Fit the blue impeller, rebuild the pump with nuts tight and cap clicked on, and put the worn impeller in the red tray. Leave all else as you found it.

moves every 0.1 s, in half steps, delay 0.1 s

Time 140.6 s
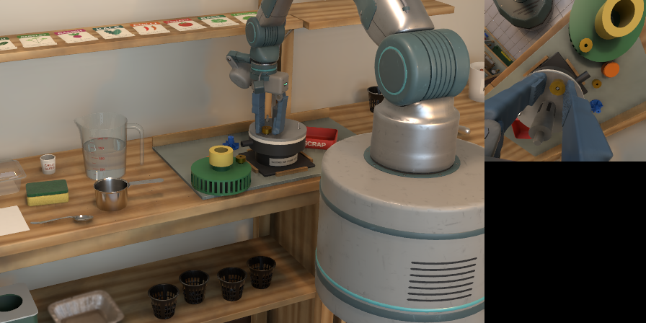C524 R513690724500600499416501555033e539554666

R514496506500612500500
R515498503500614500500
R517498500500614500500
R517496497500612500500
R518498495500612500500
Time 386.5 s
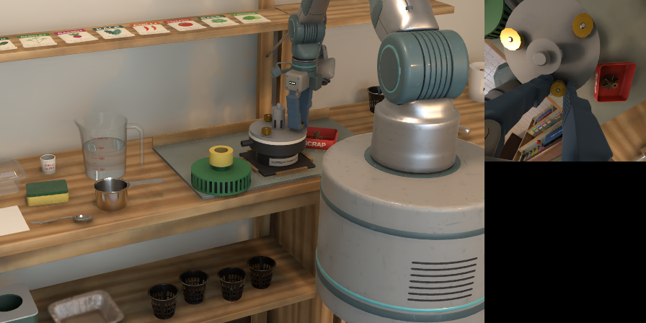C524 R538691734500600500552500586023e554555672

R501498497500500500500
hold
hold
hold
hold
R501498497500500500510
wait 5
R499498498500478500500
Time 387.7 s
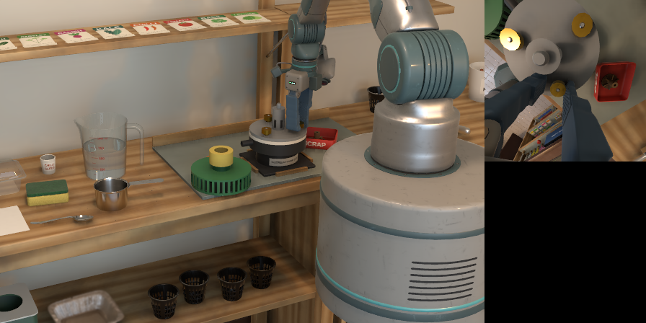C524 R539691734500600500552500586033e554555672

R495498503500436500500
R491498505500402500500
R486498503500390500500
R486496498500388500500
R486496493500388500500
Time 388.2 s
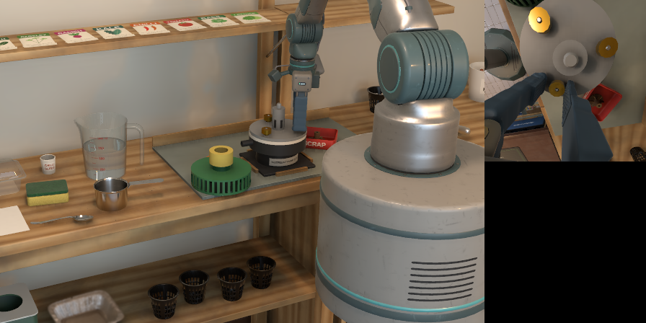C524 R537691735500600500494500600033e553556672

R488498491502388501500
R490498488502388501500
R494498488500388500500
R496498480499388498500
R494498476502388499500
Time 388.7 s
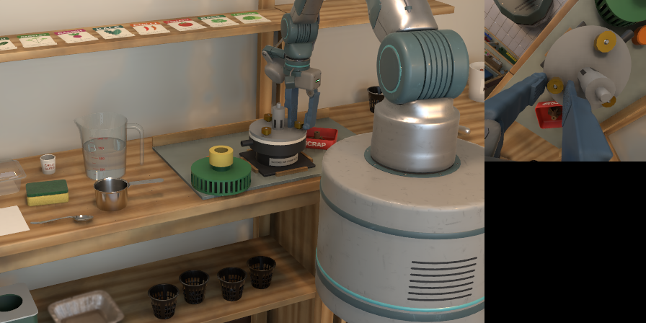C524 R534691734500600499412500547033e552556672

R497496482502388499500
R503498486502390500500
R506498485500390500500
R506498481501388498500
R512500484502386497500
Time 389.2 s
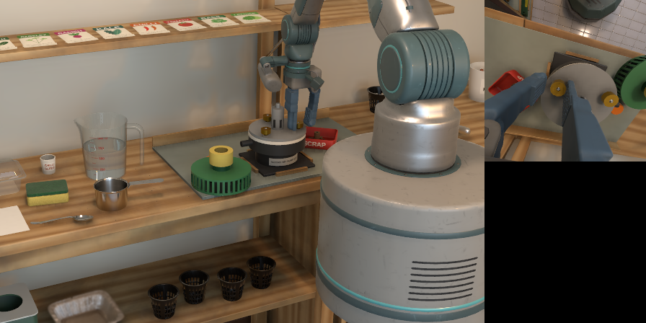C524 R534691730499600499413499450033e551553670

R512498492501386499500
R515498497500388500500
R516496497500390500500
R516496499502390500500
R512498500502408500496
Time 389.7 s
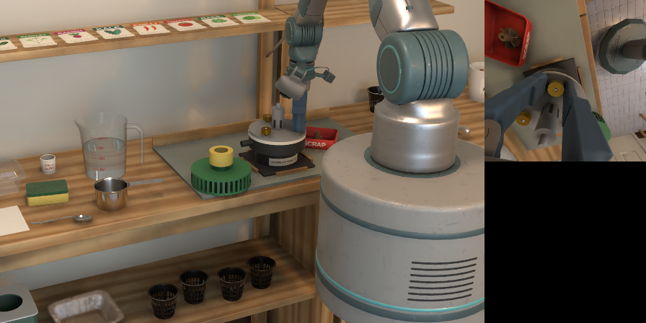C524 R537691728500600500498500400033e553552670

R506498501500450500500
R501498503498486499483
hold
hold
hold
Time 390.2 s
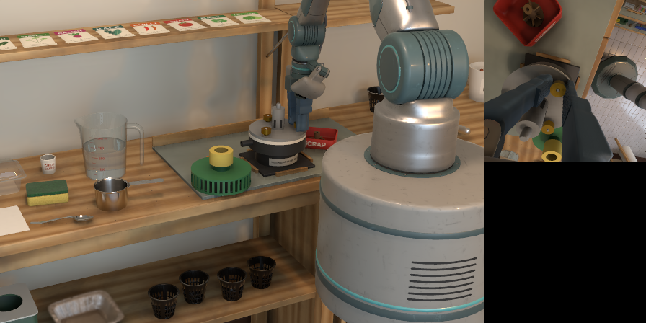C524 R538691729500600499540500408023e554552670

R500498496502522501500
R495498496502564501500
R491498495500598500500
R490498498500612500500
R490498500500614500500
